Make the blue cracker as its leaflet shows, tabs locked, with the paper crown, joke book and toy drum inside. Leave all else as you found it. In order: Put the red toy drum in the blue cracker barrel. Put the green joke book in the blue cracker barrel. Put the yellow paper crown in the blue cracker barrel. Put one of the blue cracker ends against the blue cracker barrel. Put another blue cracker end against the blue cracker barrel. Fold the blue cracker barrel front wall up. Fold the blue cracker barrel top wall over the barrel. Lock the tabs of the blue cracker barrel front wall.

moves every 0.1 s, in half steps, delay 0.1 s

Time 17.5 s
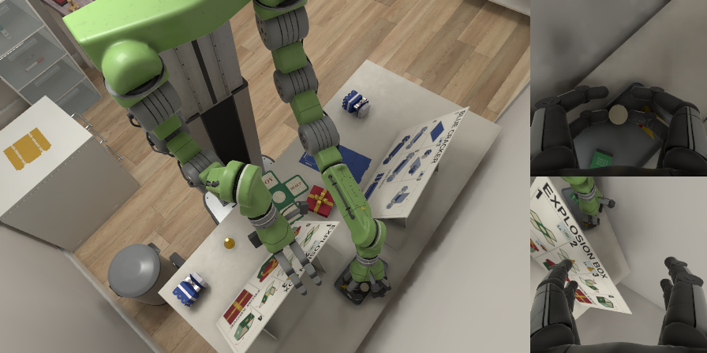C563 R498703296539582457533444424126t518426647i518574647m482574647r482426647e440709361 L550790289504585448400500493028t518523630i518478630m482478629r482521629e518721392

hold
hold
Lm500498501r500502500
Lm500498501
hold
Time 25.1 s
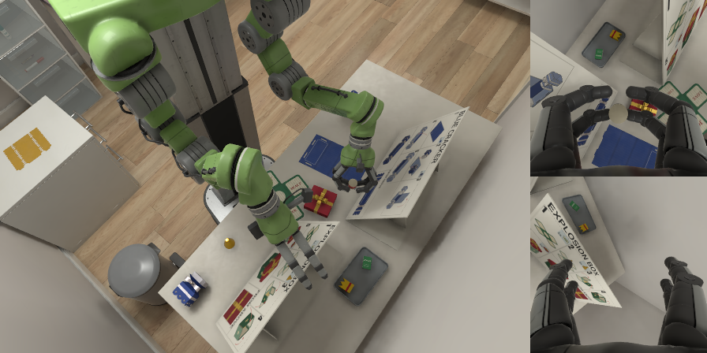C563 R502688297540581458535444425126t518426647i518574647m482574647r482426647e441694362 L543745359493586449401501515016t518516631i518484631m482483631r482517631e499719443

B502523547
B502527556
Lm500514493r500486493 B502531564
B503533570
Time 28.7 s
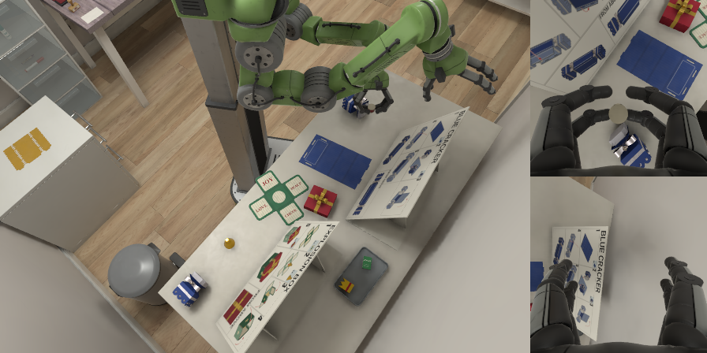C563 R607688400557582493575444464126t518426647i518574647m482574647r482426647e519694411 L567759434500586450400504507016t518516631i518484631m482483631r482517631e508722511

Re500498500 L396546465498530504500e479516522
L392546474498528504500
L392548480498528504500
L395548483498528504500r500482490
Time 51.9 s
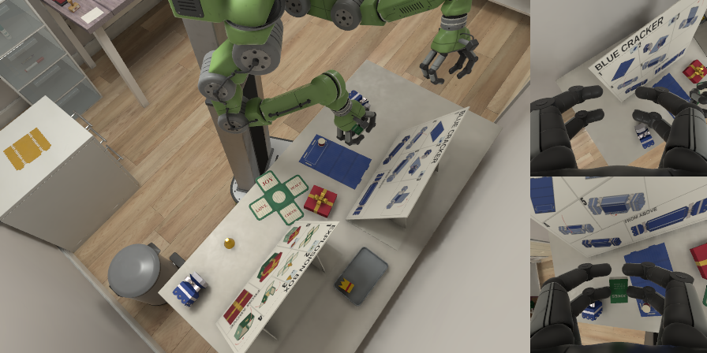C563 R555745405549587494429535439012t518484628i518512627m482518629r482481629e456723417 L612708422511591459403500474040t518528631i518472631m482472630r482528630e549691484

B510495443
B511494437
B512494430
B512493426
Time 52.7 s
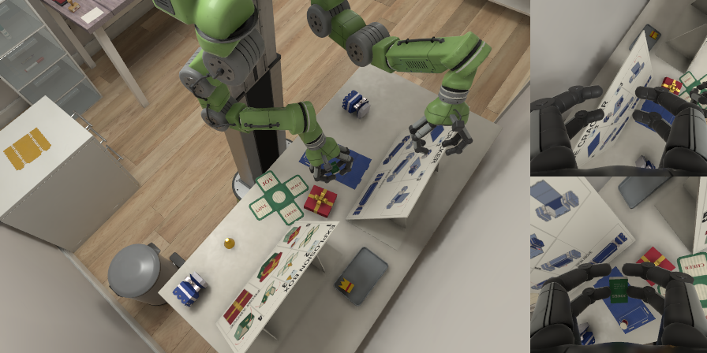C563 R530745369542587475411535473012t518484628i518512627m482518629r482481629e445723421 L589708362494591459401500515040t518528631i518472631m482472630r482528630e557691447

B513493422
B513493426
B512494431
B511494436
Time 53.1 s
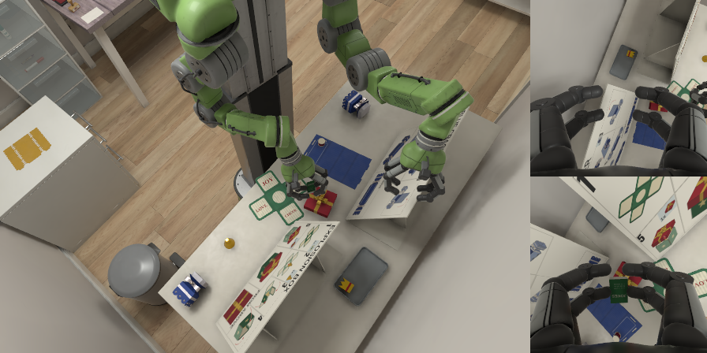C563 R510745355535587466407536494012t518484628i518512627m482518629r482481629e439723425 L566708335484591461407500537040t518528631i518472631m482472630r482528630e554691424

B509495443
L499498504 B508496451
B507497460
B505497470
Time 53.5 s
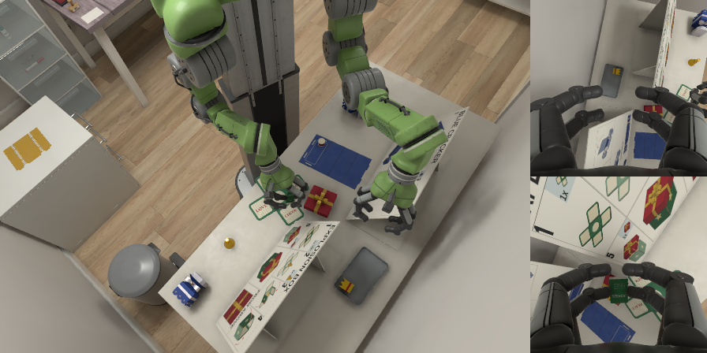C563 R495745348530587461407536509012t518484628i518512627m482518629r482481629e435723429 L546708319478591464415500552040t518528631i518472631m482472630r482528630e548691408

B503498480
B502499490
hold
hold
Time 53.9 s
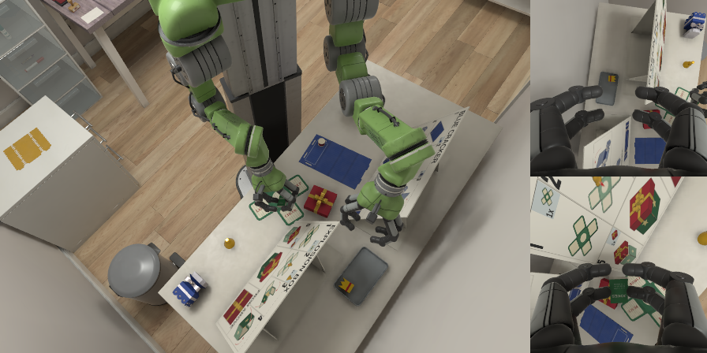C563 R489745346527587459408536514012t518484628i518512627m482518629r482481629e434723430 L539708315477591466417500556040t518528631i518472631m482472630r482528630e546691402

hold
hold
hold
R506508515500492500500
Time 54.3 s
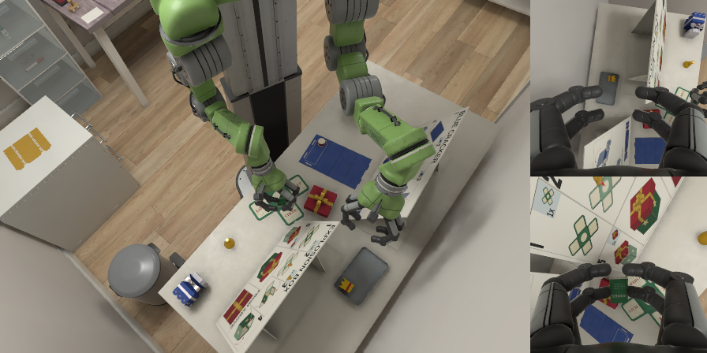C563 R490745346527587459408535514012t518484628i518512627m482518629r482481629e434723430 L540708315476591465417500556040t518528631i518472631m482472630r482528630e546691402

R516518532498482502500
R526528552496470503500
R534538567496462503500
R541546578496454503500
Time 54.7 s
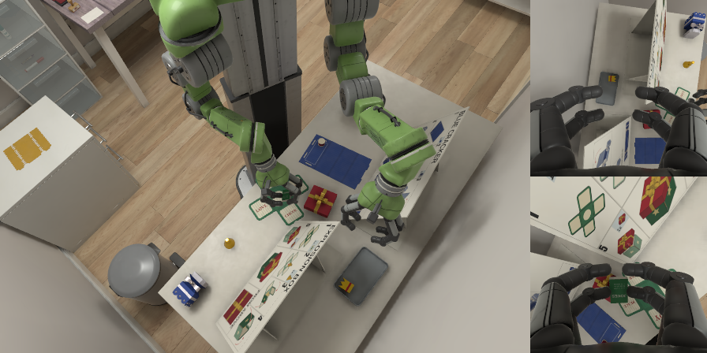C563 R494750354532587463406534498012t518484628i518512627m482518629r482481629e429723433 L539708315476591465417500556040t518528631i518472631m482472630r482528630e546691402

R546550582496450501500
R545552586496448501500
R547552589494446501500
R547550589496448503500
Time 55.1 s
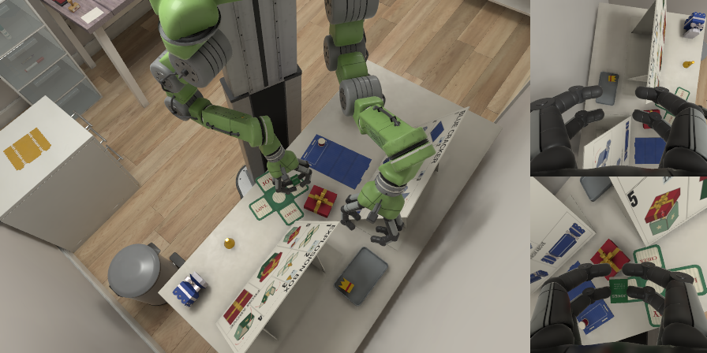C563 R504761372541587473412530463012t518484628i518512627m482518629r482481629e416721431 L539708315476591465417500556040t518528631i518472631m482472630r482528630e546691402

R545550588499450510500
R547550591503454523500
R547548593504458535500
R547544593503460543500
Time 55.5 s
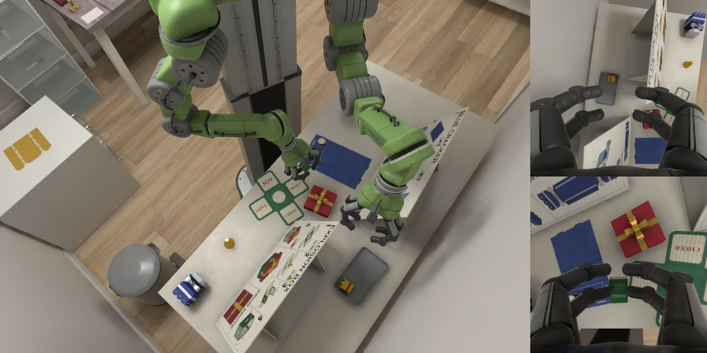C563 R514772391538592487427520434012t518484628i518512627m482518629r482481629e413723417 L539708315477591465417500556040t518528631i518472631m482472630r482528630e546691402

R545542588501462542500
R535544573500470534500
R523550553499478524500
R513554528
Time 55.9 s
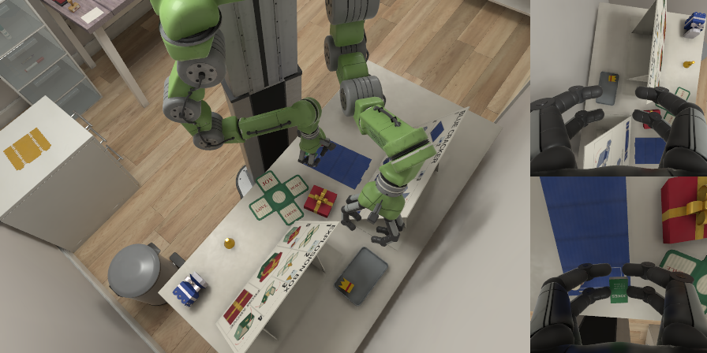C563 R521783408513599492443501418012t518484628i518512627m482518629r482481629e435729407 L540708315476591465417500556040t518528631i518472631m482472630r482528630e546691402

R503552508501496504500
R498542502502500500500
R498528502
R500514500
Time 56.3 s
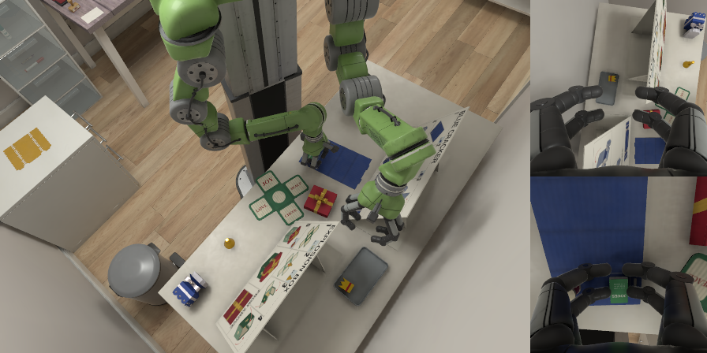C563 R522793410510599492446499416012t518484628i518512627m482518629r482481629e439731407 L539708315476591465417500556040t518528631i518472631m482472630r482528630e546691402

hold
hold
R500498502
Rr500506498
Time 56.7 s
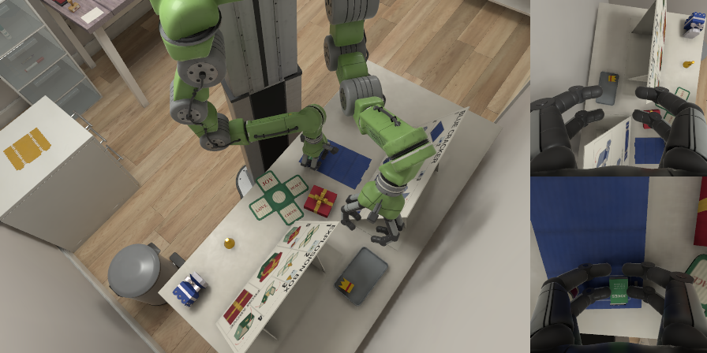C563 R522794410510599493446500416012t518484628i518512627m482518629r482481629e439731407 L540708315476591465417500556040t518528631i518472631m482472630r482528630e546691402

Rt500497501i500504501m500497499r500502499
Rt500492502i500510503m500504501r500496501
Rt500489503i500514503m500509501r500491501
Rt500491502i500512502m500510501r500491501
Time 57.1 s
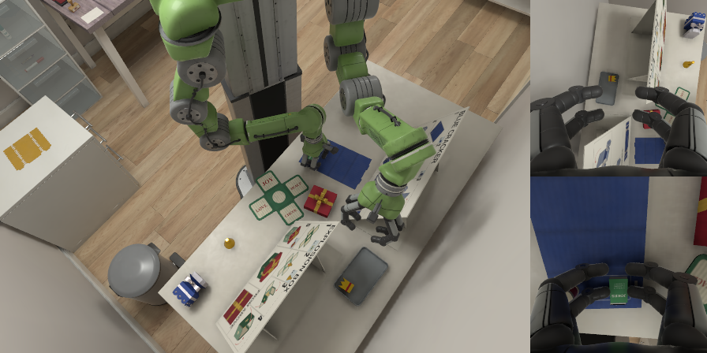C563 R522794410511599493446500416023t518479630i518518629m482520630r482479630e439731407 L540708315476591465417500556040t518528631i518472631m482472630r482528630e546691402

Rm500507501
Rm500503500r500498500
Rt500500499
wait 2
R500496502
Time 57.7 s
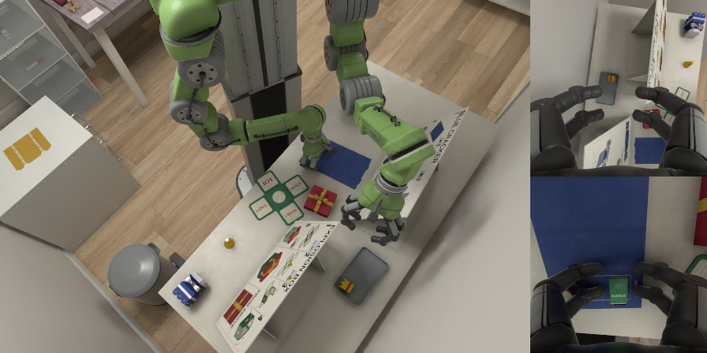C563 R522794410511599493446500416039t518472630i518528630m482528631r482472630e439731407 L540708315476591465417500556040t518528631i518472631m482472630r482528630e546691402

R500484502
R500470502
R498458502
R498448502
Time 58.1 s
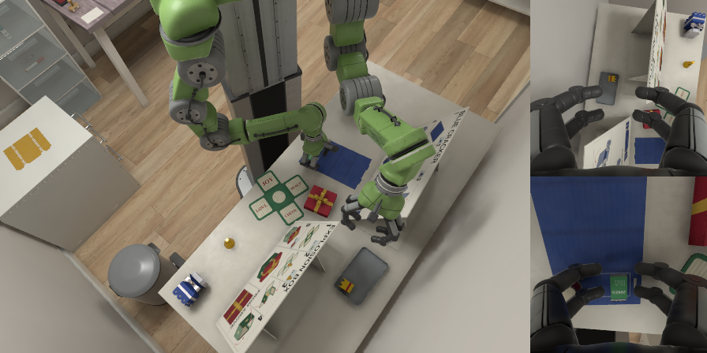C563 R522791410511599493446500416039t518472630i518528630m482528631r482472630e439730407 L540708315476591465417500556040t518528631i518472631m482472630r482528630e546691402

R500452502
R500464502
R500480502
hold
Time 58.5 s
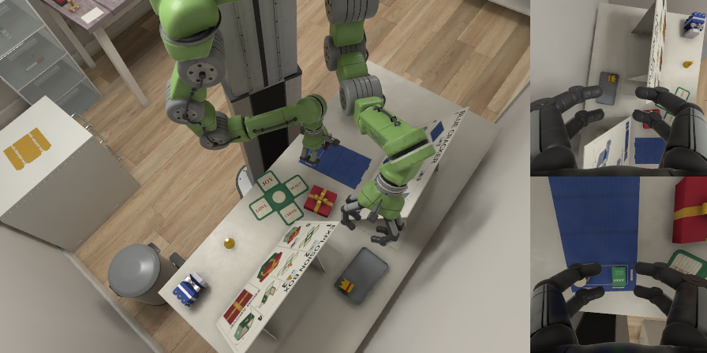C563 R522781410511599493446500416039t518472630i518528630m482528631r482472630e439729407 L540708315476591465417500556040t518528631i518472631m482472630r482528630e546691402

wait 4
R500500500
hold
R498500500
hold
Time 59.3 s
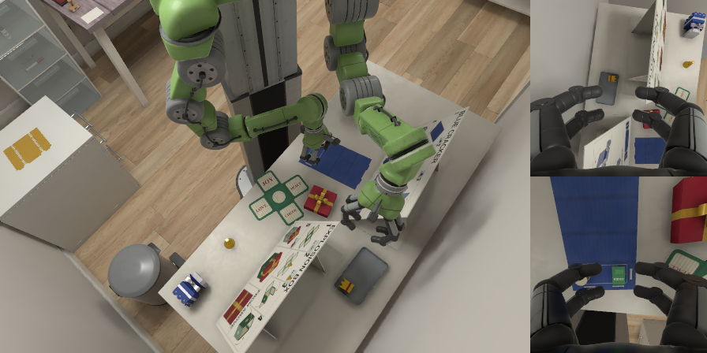C563 R522780410510599493446500416039t518472630i518528630m482528631r482472630e440729407 L540708315476591465417500556040t518528631i518472631m482472630r482528630e546691402

hold
hold
R488484497501502492500 L498514488t500505501i500495501m500495501r500505501
R475468491502502484500 L498532469t500505502i500494502m500494502r500506502
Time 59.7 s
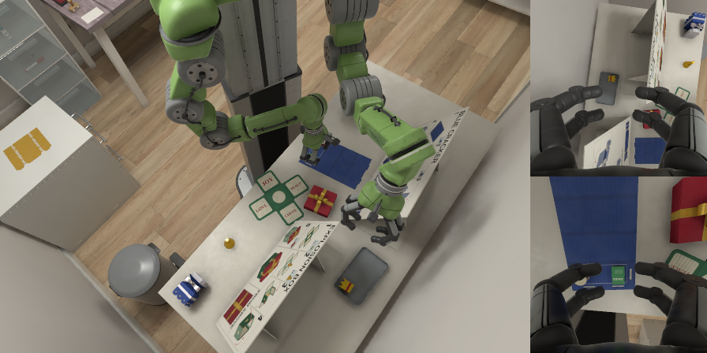C563 R522780410511599493445500416039t518472630i518528630m482528631r482472630e440729407 L540708314476591465417500556040t518528631i518472631m482472631r482528630e546691402

R458450485503504474500 L496550453500502500500
R446436481504506466500 L493566443i500498501
R444432479505508462500 L493580441498502500500
R448436481505506464500 L493588447
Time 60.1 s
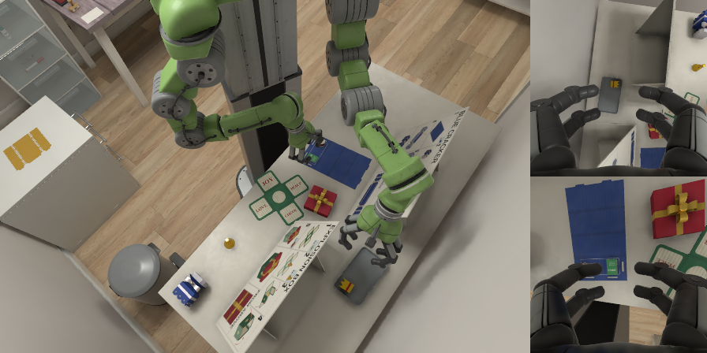C563 R513768406531595495444514418039t518472630i518528630m482528630r482472630e422725407 L539721304476591467418499557050t518533633i518467633m482467632r482533632e546694396

R459448487504504472500 L495594459496502499500
R473464493502504482500 L496600469
R488482498501502490500 L496602481
L495604489496502499500
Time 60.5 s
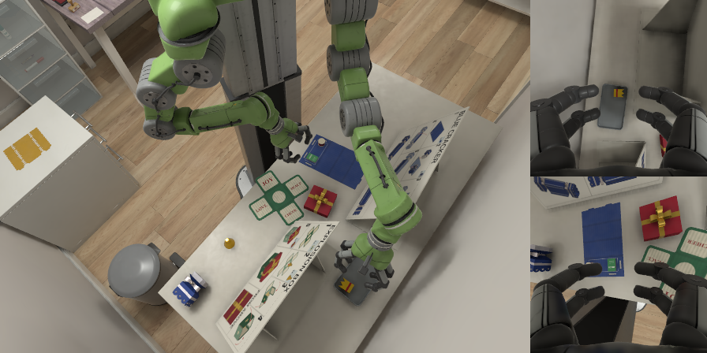C563 R506758403548588496445526421039t518472630i518528630m482528630r482472630e401716411 L537742295475591467419499559050t518533633i518467633m482467632r482534632e545699391

L495606495
L494606499
L494600501498500500500
L494592501498502500500
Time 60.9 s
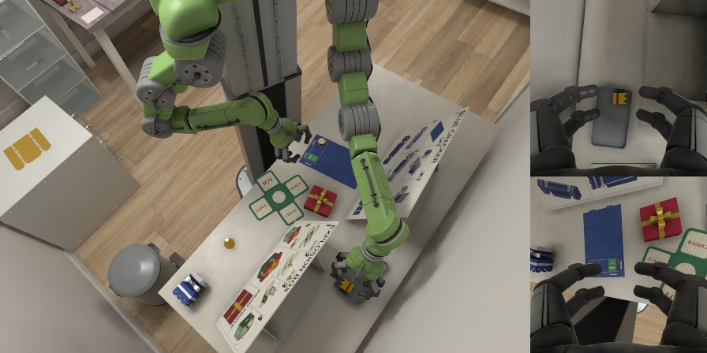C563 R506758403549587496445527421039t518472630i518528630m482528630r482472630e400715412 L536765293475591467420499560050t518533633i518467633m482467632r482534632e545705391

L494570501
L498548504
L499524504
L500508502
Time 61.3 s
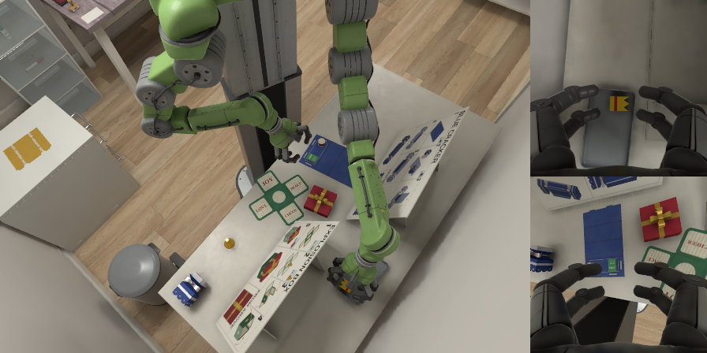C563 R506758403549587496445527421039t518472630i518528630m482528630r482472630e400715412 L535779293474591467420500560050t518533633i518467633m482467632r482534632e544708390

hold
L502498502
hold
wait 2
R501498504 L500498500
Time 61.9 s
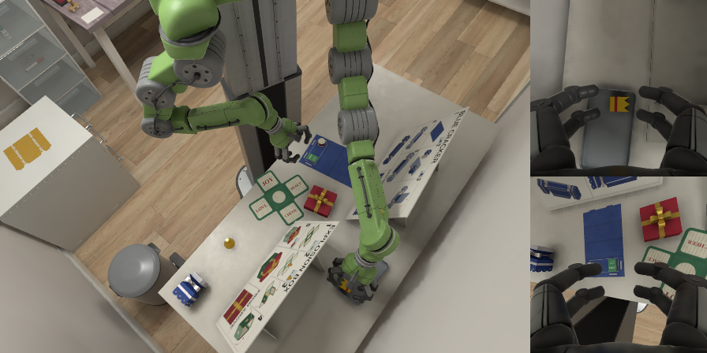C563 R506758403549587496445527421039t518472630i518528630m482528630r482472630e400715412 L535779293475591466420500560050t518533633i518467633m482467632r482534632e544708390

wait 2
R502500502
hold
L507506505
L517520508
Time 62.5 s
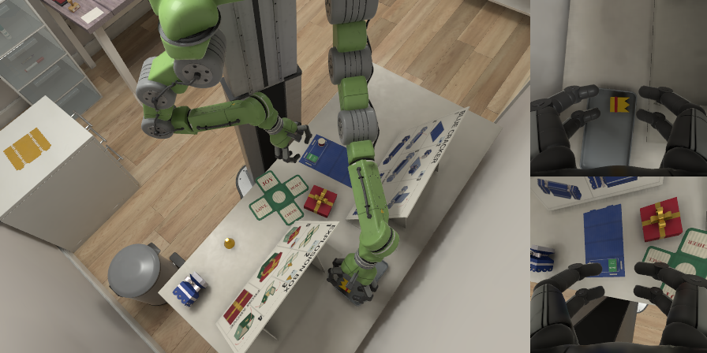C563 R506758403549587496445527421039t518472630i518528630m482528630r482472630e400715412 L535779293475591466420500560050t518533633i518467633m482467632r482534632e544708390

L517536508
L506546503
L498546498
L496536498
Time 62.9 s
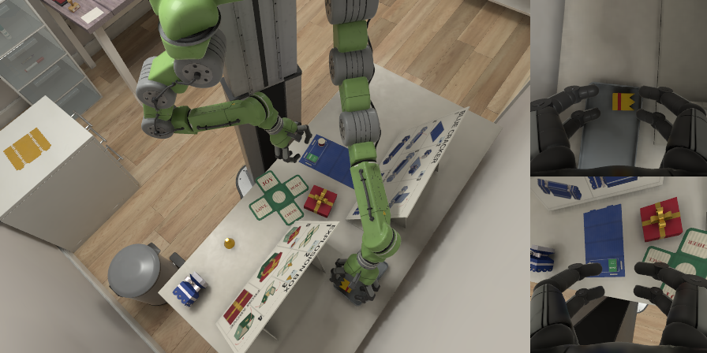C563 R506758403548587496445527421039t518472630i518528630m482528630r482472630e400715412 L537786293474591467420500560050t518533633i518467633m482467632r482534632e546708388

L498520500
L500508502
hold
Lr500502502
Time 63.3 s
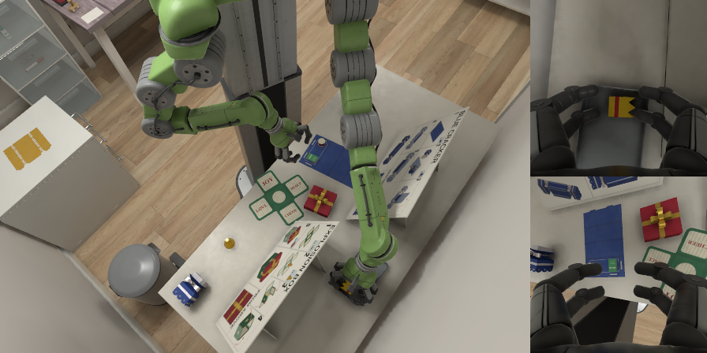C563 R506758403549587496445527421039t518472630i518528630m482528630r482472630e400715412 L537791292474591466420500560050t518533633i518467633m482467632r482532631e546707385

hold
L499504506t500495498i500505498m500505498r500496499
L499500506
L501500504r500496499
L504498499t500498499i500503499m500504499r500497500
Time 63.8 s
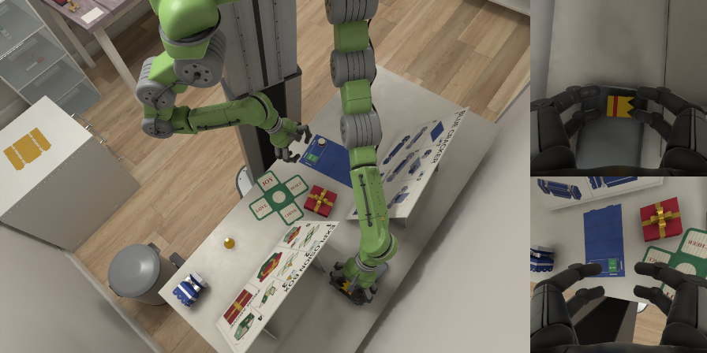C563 R506758403549587496445527421039t518472630i518528630m482528630r482472630e400715412 L537791293474591467420500560043t518529631i518470631m482470631r482529631e546707386

Lt500496499i500503499r500498499
L502496500t500495499i500506498m500505498r500495498
L500498500t500494498i500508497m500507497r500493497
L500500502t500496499i500505498m500506498r500494498
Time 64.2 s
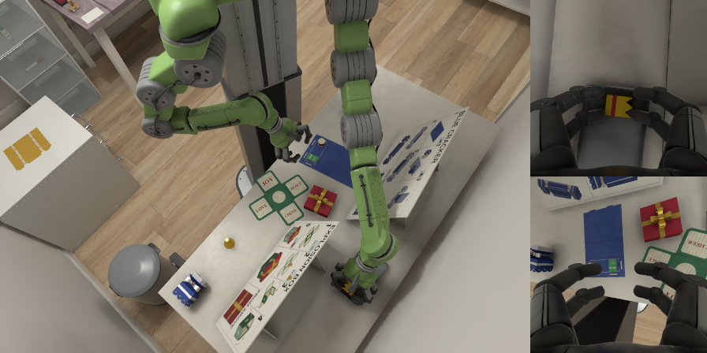C563 R506758403549587496445527421039t518472630i518528630m482528630r482472630e400715412 L537791292474591466420500560035t518525630i518474630m482474630r482526630e546707385

L500504502t500503501i500497502m500498502r500502502
Lt500505502
hold
L501502504r500501502
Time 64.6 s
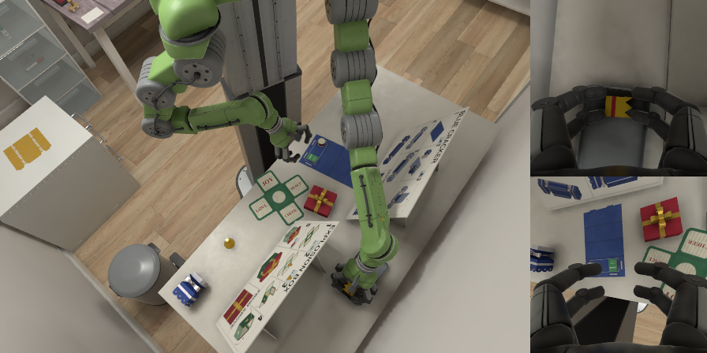C563 R506758403549587496445527421039t518472630i518528630m482528630r482472630e400715412 L537791292475591466420500560033t518525630i518476630m482474630r482526630e546706385

Lm500500501
hold
L499500504
Lm500501500r500500499
Lm500501499
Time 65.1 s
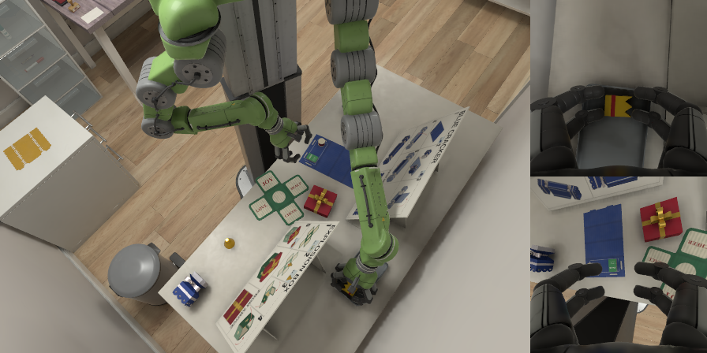C563 R506758403549587496445527421039t518472630i518528630m482528630r482472630e400715412 L537792292474591466420500560037t518527631i518474631m482472632r482527632e546706385

Lt500498500i500502500r500497499
Lt500495500i500505500r500499500
hold
Lt500497500i500505500
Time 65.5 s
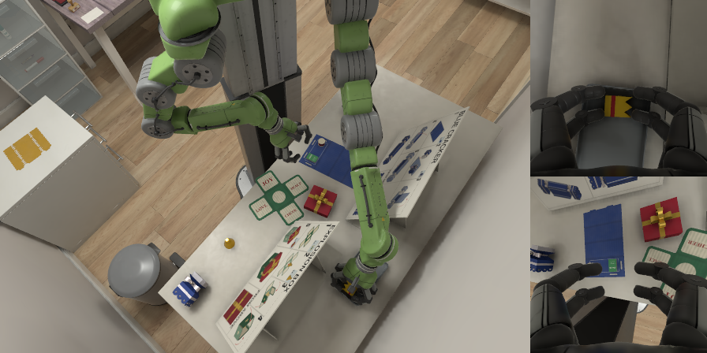C563 R506758403549587496445527421039t518472630i518528630m482528630r482472630e400715412 L537792292474591466420500560033t518524631i518476631m482473631r482526631e546706385

Lt500498500
Lt500498500
Lt500503500
Lt500501499i500503498m500505498r500496498
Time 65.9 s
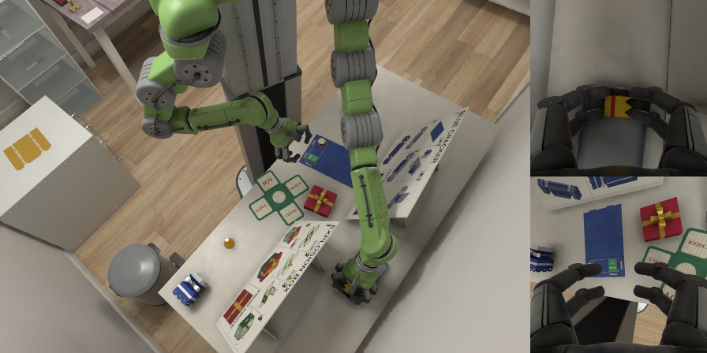C563 R506758403549587496445527421039t518472630i518528630m482528630r482472630e400715412 L537792292474591466420500560024t518521631i518481631m482473631r482527631e546706385

Lt500499498i500506497m500508497r500492497
Lt500496498i500508497m500510497r500491497
Lm500509497r500491497
Li500503499
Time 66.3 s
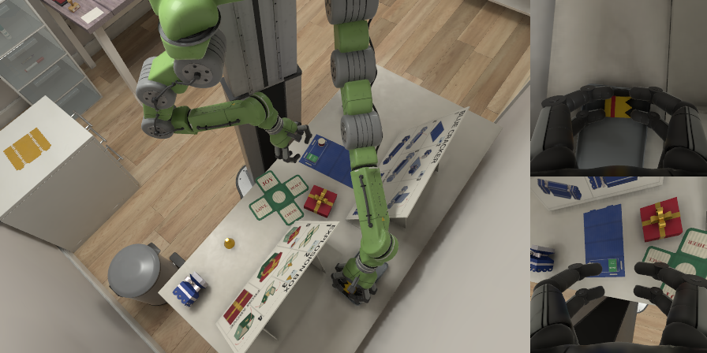C563 R506758403549587496445527421039t518472630i518528630m482528630r482472630e400715412 L537792292474591466420500560017t518520629i518487628m482474630r482525630e546706385

hold
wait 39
R502496486504512502500 L500482502
R506492469506526503500 L500462502
R511486449510540503500 L502438502e499512520
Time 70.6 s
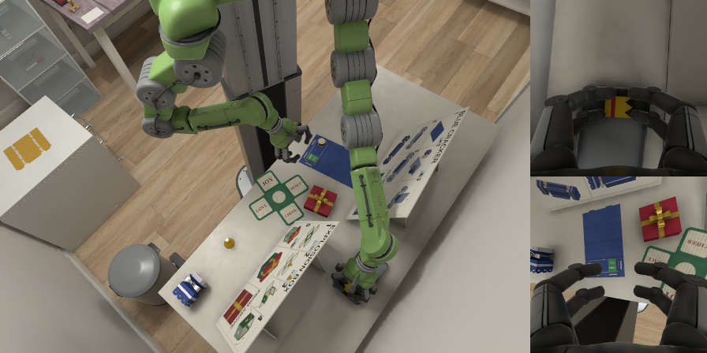C563 R506758401548588495442527423039t518472630i518528630m482528630r482472630e401716413 L537791292474591466420500560014t518519629i518489627m482474630r482525630e546707386

R513482431512554503500 L503420504
R515480417514564502500 L507402507495502495500
R516478407512570500500 L509390507491502491500
R514478405510572497500 L511384507489502489500
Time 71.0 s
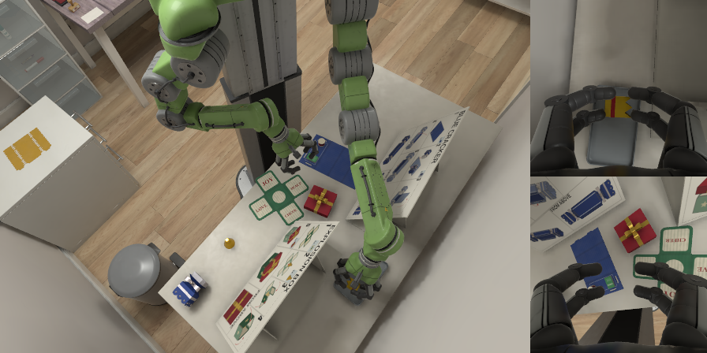C563 R508754387543589487418532452039t518472630i518528630m482528630r482472630e412720422 L538774293476590464421503561014t518519629i518489627m482474630r482525630e545709391

R510478408511574495500 L513382508487502488500
R501482411509574493500 L513380510487502488500
R495488415507572491500 L513380512488504486500
R484494419505572489500 L512378516488504486500
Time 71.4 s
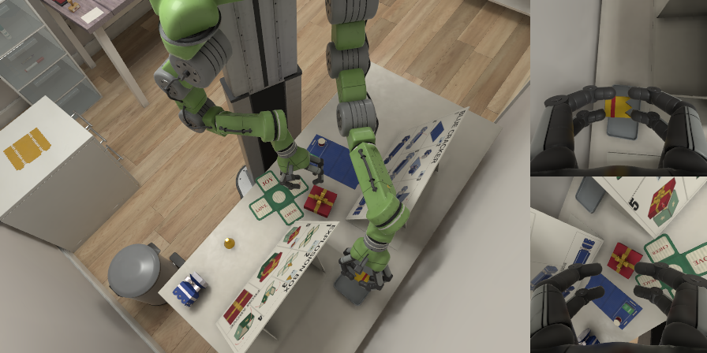C563 R510750366536590473408538504039t518472630i518528630m482528630r482472630e428725421 L541749294483588456422515560014t518519629i518489627m482474630r482525630e544708397

R475498426508572487500 L513382522488502486500
R464502431514572486500 L517388540488502486500
R456506434518570486500 L520400561490502487500e498494530
R446510437520570486500 L522416581496502483500e499500538
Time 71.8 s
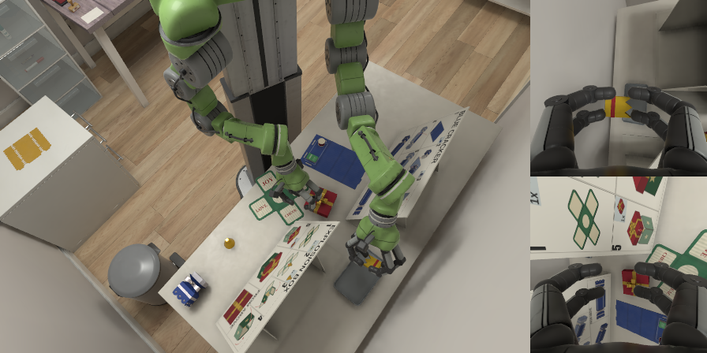C563 R505750349528589464427544553039t518472630i518528630m482528630r482472630e437727419 L544724299491585447425529560014t518519629i518489627m482474630r482525630e544705401

R437514442518570486500 L522434596502502482500
R428520447518570486500 L521456607504500482500
R419524451518570488500 L518478613504500482500
R415528453516572488500 L510510610504504482500
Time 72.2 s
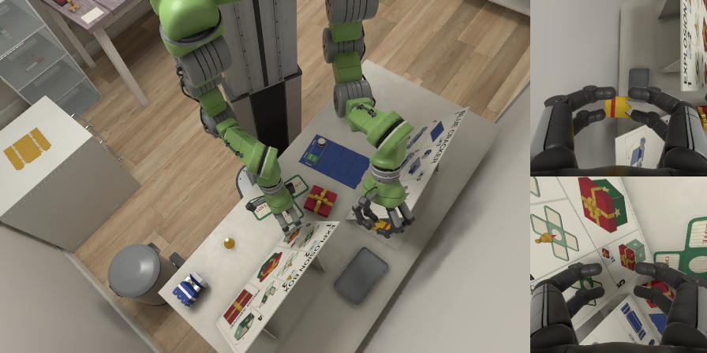C563 R491753336520592466469539587039t518472630i518528630m482528630r482472630e443729417 L549710319501584445430540559014t518519629i518489627m482474630r482525630e543705413

R413528453513572490500 L500546597504506484500
R413528453511572489500e510502487 L484582561503510490500e490556575
R413528453509572489500 L475606523501514496500
R413530453509574491500 L468616498500514500500
